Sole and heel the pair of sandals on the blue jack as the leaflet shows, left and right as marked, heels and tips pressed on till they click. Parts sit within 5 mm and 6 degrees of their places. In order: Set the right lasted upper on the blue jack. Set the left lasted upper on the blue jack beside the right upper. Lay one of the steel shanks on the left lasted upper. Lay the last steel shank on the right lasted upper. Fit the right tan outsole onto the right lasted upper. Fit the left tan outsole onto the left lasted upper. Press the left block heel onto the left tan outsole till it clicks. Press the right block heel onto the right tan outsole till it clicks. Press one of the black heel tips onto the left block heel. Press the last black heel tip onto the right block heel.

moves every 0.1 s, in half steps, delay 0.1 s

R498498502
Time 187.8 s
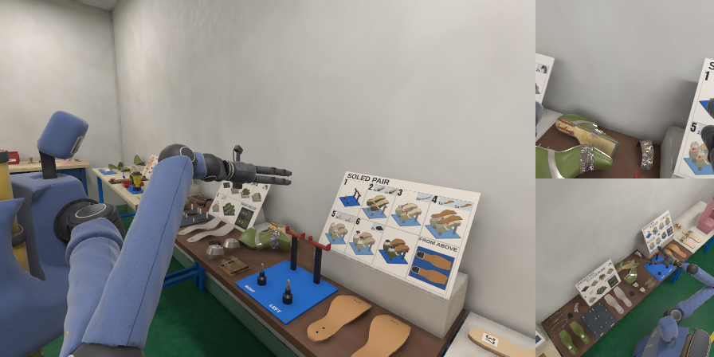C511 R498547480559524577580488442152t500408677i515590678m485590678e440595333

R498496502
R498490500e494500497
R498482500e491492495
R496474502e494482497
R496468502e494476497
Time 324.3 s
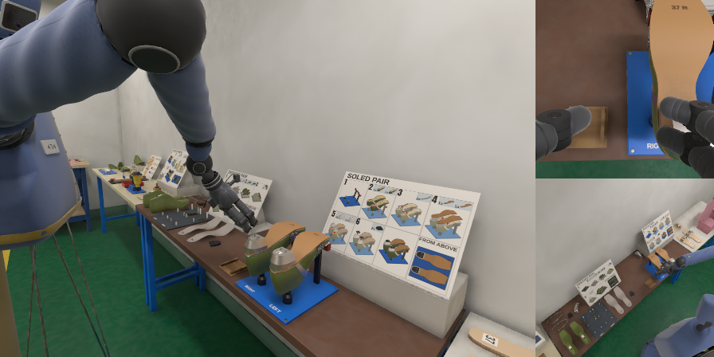C511 R478586468546582535560501420062t500457670i515542671m485542672e465470342

R446530587507508505500
R446532587501508510500
R446532587496508517500
R448534587490510521500e515498633
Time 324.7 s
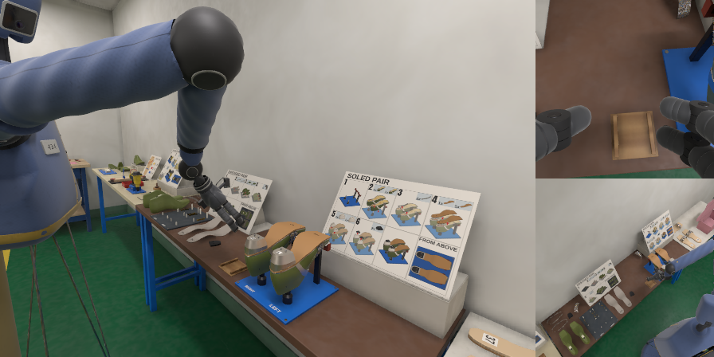C511 R466593487545582536555507417062t500457670i515542671m485542672e473471371

R451534584487510526500e507500628
R453534578483508528500e503510610
R456534571479508531500e499516601
R460532569479508531500
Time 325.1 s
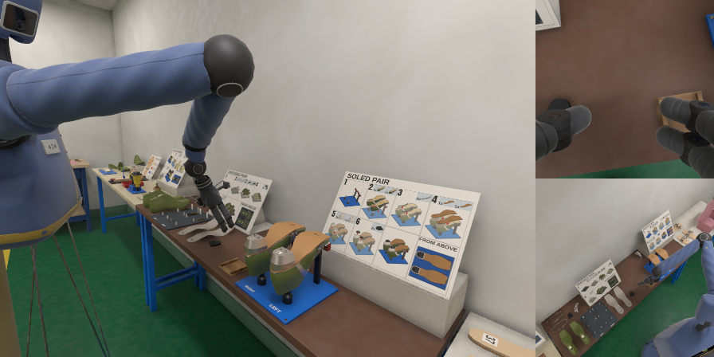C511 R455601505531592525547508412062t500457670i515542671m485542672e475471400

R460534569479506529500
R460538569479506529500
R460542569481506526500
R463544561484504518500
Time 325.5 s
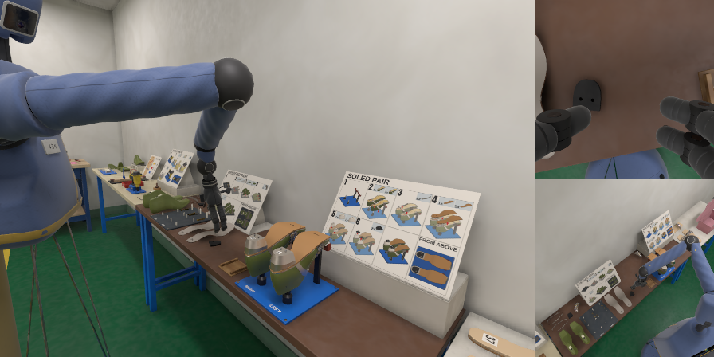C511 R446610520510599508541503409062t500457670i515542671m485542672e474477423

R469544548491500511500
R478540533
R490532515500500500500
R494522505
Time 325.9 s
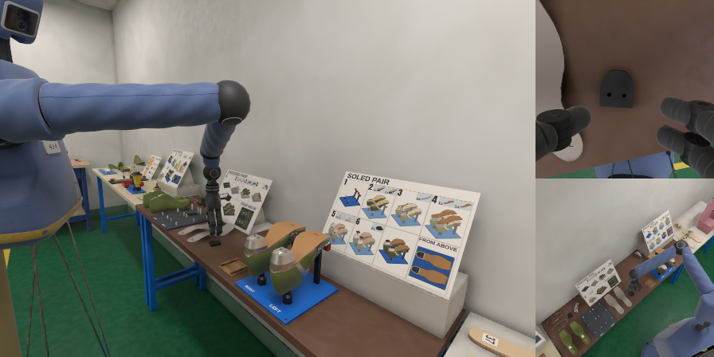C511 R439621531500600500540500408062t500457670i515542671m485542672e470488440

hold
hold
hold
R501512506t500504495i500495493m500495493
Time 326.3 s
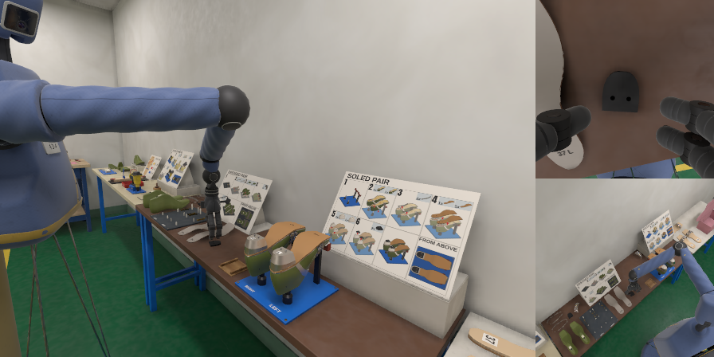C511 R439623531500600500540500408062t500457670i515542671m485542672e470489440

R505528509t500505492e499518508
R505536507i500496493m500496493e497522512
R501536506t500502496i500498494m500497494
R498534504t500501498
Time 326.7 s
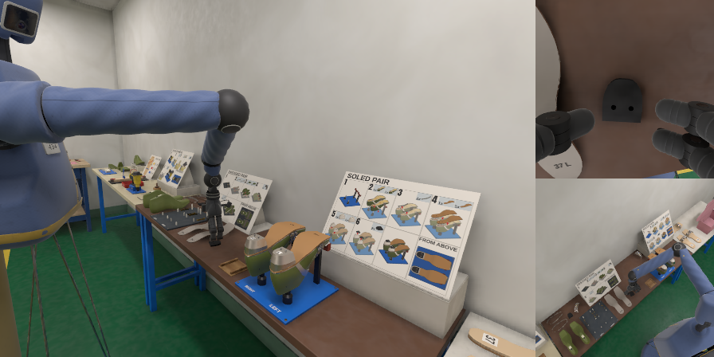C511 R440630532500600500540500408051t500462663i515536663m485536664e470493442

R498530500t500501498
R498520500t500501499
R496514500t500503502i500496498m500496498
Rt500499502i500499500m500501500
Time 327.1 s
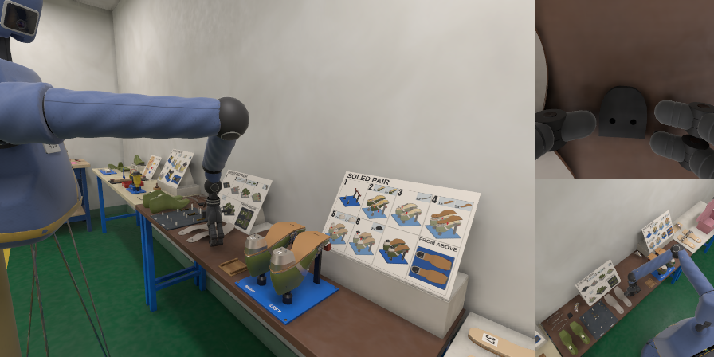C511 R440636533500600500539500408049t500463660i515535660m485534660e470496443

R498500500t500500498i500501500m500501500
Ri500502501
hold
hold
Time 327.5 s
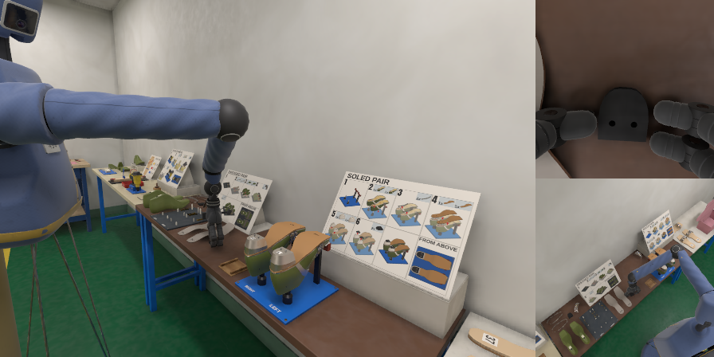C511 R440637533500600500539500408048t500464659i515535660m485534660e470497443

hold
hold
R498498502
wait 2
R498498500
hold
Rt500504500i500495500m500495500
hold
Ri500495500m500495500
Rt500506500i500495500m500495500
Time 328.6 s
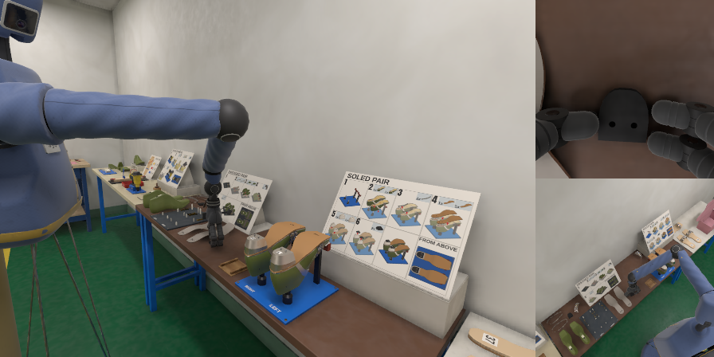C511 R440637533500600500539500408042t500467659i515531660m485531660e470497443

Ri500495500m500495500
Rt500500499i500495500m500501500
Rt500502498i500498499m500497499
Rt500503498
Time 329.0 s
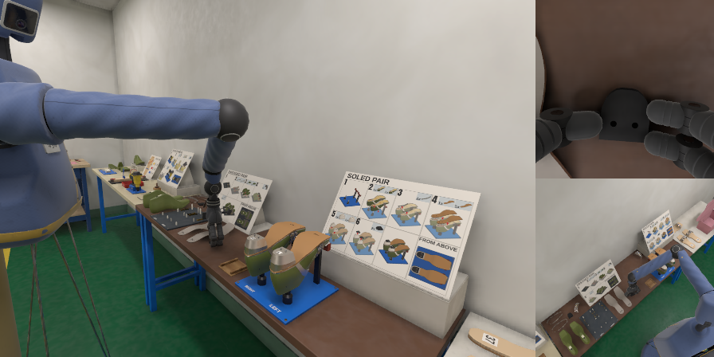C511 R440636533500600500539500408037t500469660i515528661m485529661e470497443

Rt500505498i500497498m500496499
hold
Rt500506498
Ri500496499m500495499
hold
R498488500t500507497i500495498m500494498
R498468500
R503446494502504500500t500509497i500494498m500494498
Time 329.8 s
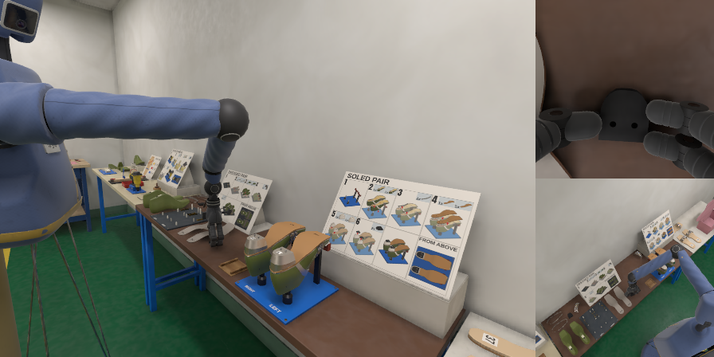C511 R440636533500600500540500408037t500469659i515527660m485528660e470497443

R514430478502510498500
R527424459507524491500i500493497m500493497
R544422441514542484500
R550430430518554480500t500510496i500492497m500492497e522460393
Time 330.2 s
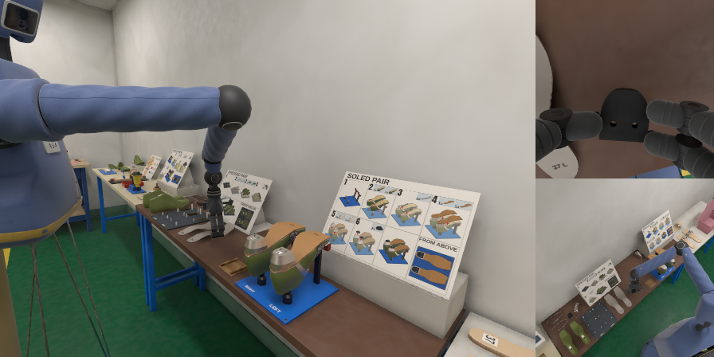C511 R444622528504600503531502405037t500469659i515528661m485528660e472488434

R551440432522558481500e515470402
R547448436524560483500t500511495i500491496m500491497e513478400
R545454438527560487500e509488402
R544460441529560491500t500512495i500490496m500490497e507498401
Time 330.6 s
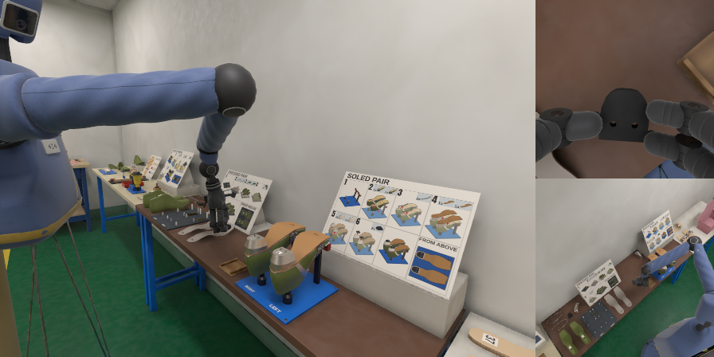C511 R456608513521597514489517402037t500469659i515527660m485528660e476480411

R544462441529560493500e503498405
R545462438528560497500t500513494i500489495m500489496
R544464441529560503500
R544466443529560507500t500514493
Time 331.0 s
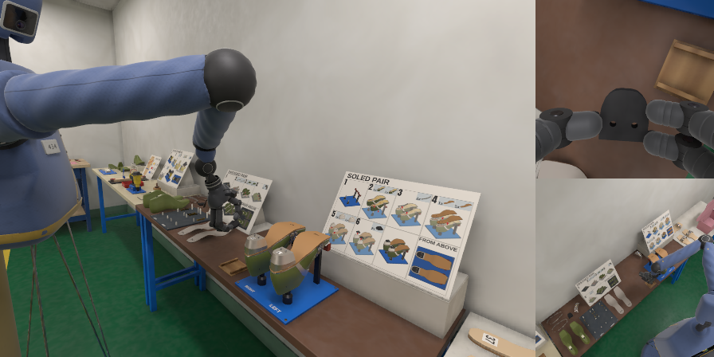C511 R468599498535591523444540428037t500469660i515527660m485528660e477479384

R546466442529560509500
R546464440528560513500t500515493i500488495m500488495e485504403
R546466440524560517500e482496411
R547466440520560520500t500516492i500487494m500487495
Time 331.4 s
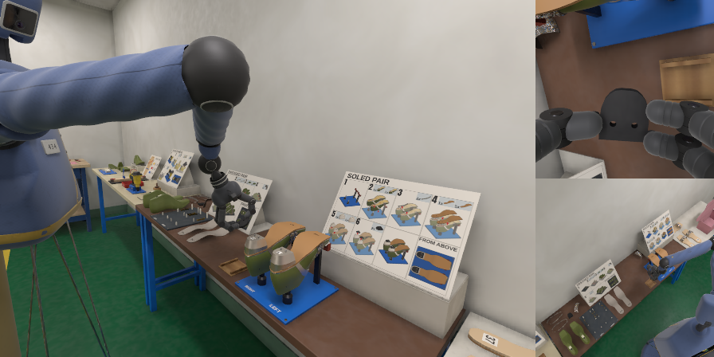C511 R478592486539589525418546465036t500469659i515527660m485528660e474480368

R549466440519560524500
R551466438515560526500
R553468438511560529500
R555468435505560530500e483488458
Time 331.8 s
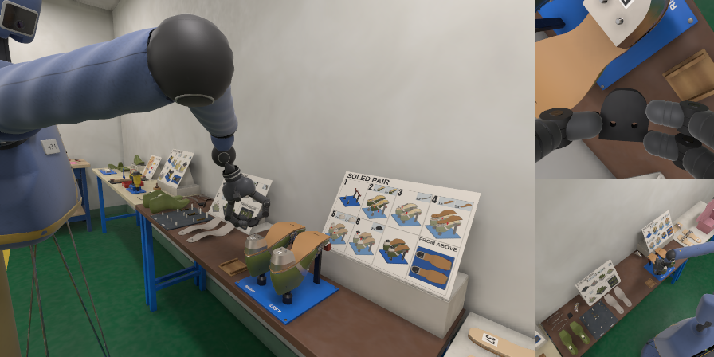C511 R491585470532593521406528518036t500469660i515527660m485528660e469479348

R557468433501560530500e485468476
R562468428496558533500e486454487
R568470422492556533500e490452501
R567478420489546529500e490438515
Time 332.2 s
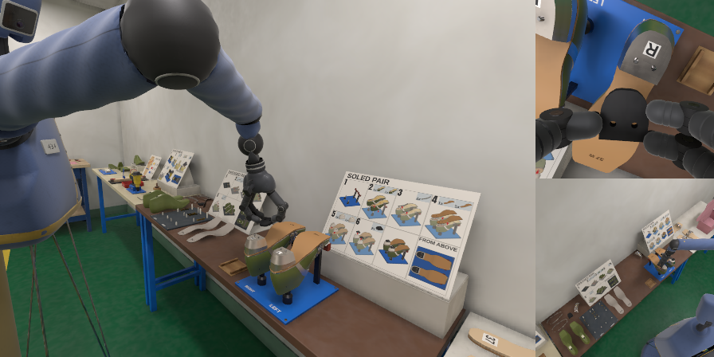C511 R502580456518598511417509555036t500469660i515527660m485528660e466472344

R566486422487532524500e493440523
R557498435488518516500e500474520
R541516453493506507500e505504509
R523530469496500502500e506518501
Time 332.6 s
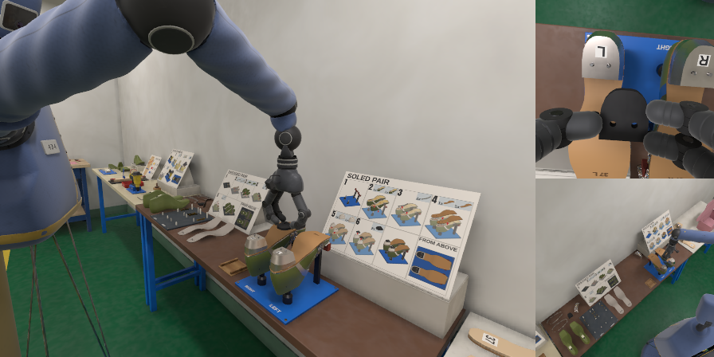C511 R518578438500600501433499575036t500469660i515527660m485528660e465462347

R508530485
R500520498
R496508502
hold
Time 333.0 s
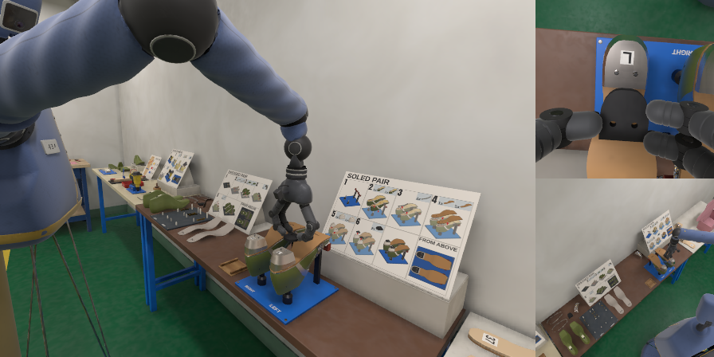C511 R520584435499600500433499575036t500469660i515527660m485528660e466465347

hold
hold
R487498491
R476498481
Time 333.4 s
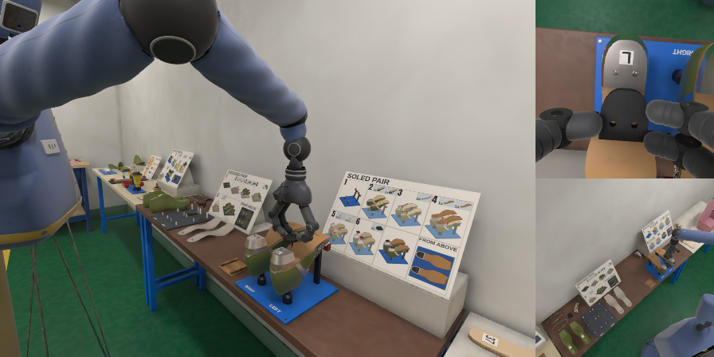C511 R520584435499600500433500574036t500469660i515527660m485528660e466465347

R471500473500500498500
R469502473
R473504479
R480506486
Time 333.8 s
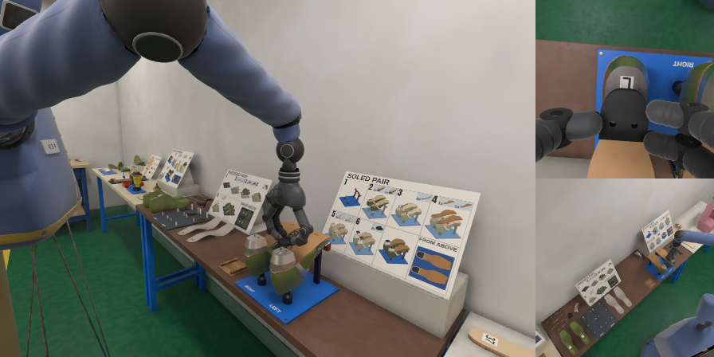C511 R514585429500600500433500574036t500469660i515527660m485528660e463466339

R487510491
R494512497
R496512500
R496512500
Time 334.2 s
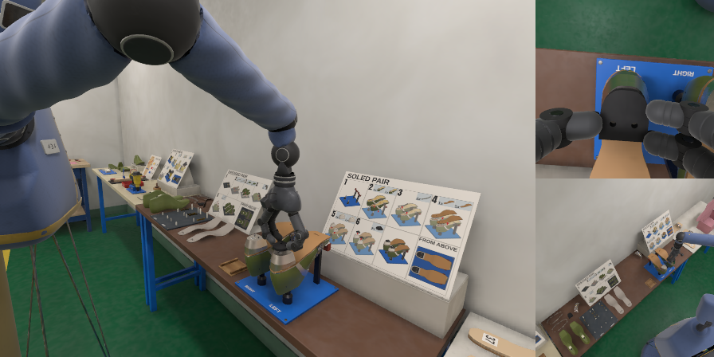C511 R512588427500600500433500574036t500469660i515527660m485528660e462468337

R498512500
R498514500e502506502
R498522500
R498528500
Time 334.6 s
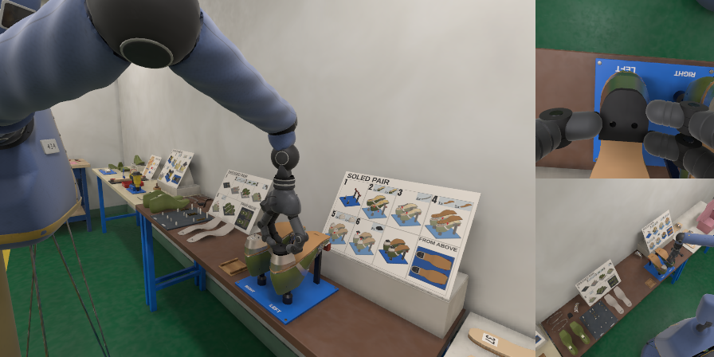C511 R512589427501600500433500574037t500469659i515527660m485528660e462468337

R498532500
R498524500
hold
R498522496
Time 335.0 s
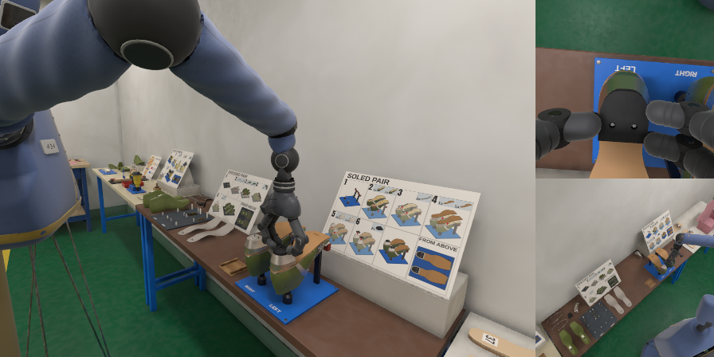C511 R512591427501600500433500574037t500468658i515527659m485528659e463469337

R498514498
R496504498
R496498498
R496494498
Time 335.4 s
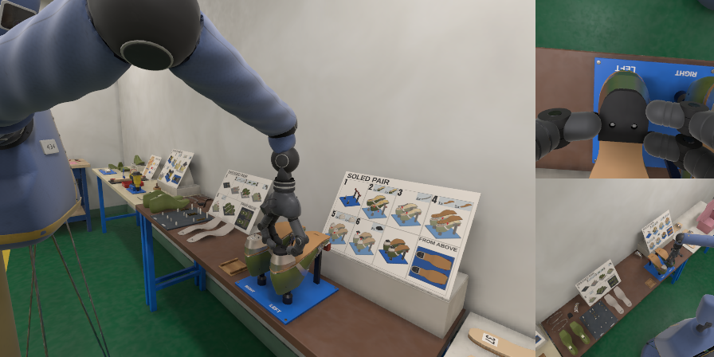C511 R512591427501600500433500574037t500468658i515527660m485528659e463469337

R496492498
hold
hold
hold
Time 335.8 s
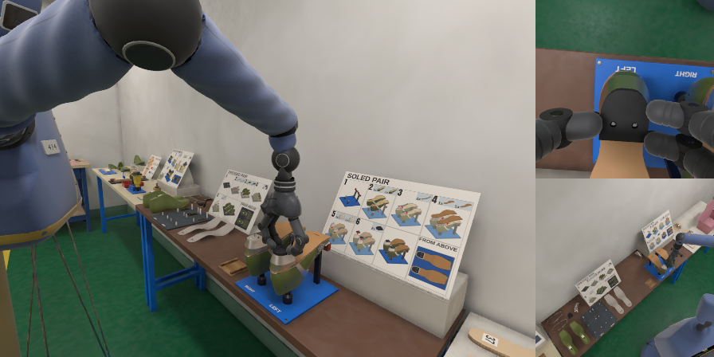C511 R512591427500600500433500574037t500469659i515527660m485528660e463469337

hold
R496496500t500509496i500493497m500493497
R496498500t500500499i500499500m500499500
Rt500498500i500502500m500502500
Rt500497500i500503500m500503500
Rt500496500i500505500m500505500
Rt500495500i500506500m500505500
R498498502t500497500
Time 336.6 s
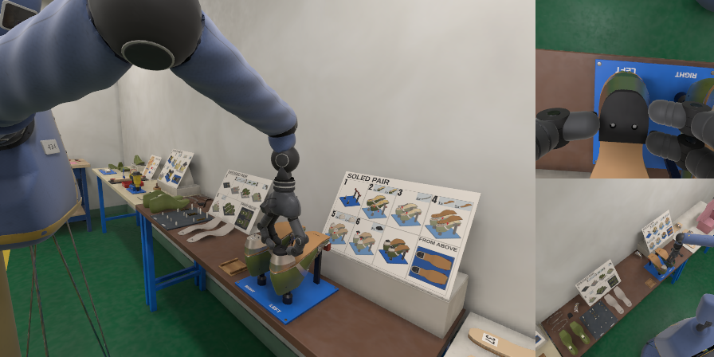C511 R512591427500600500433500574042t500466659i515530661m485531660e463469337

Rt500499500
R496494502
R496476500
R496456500
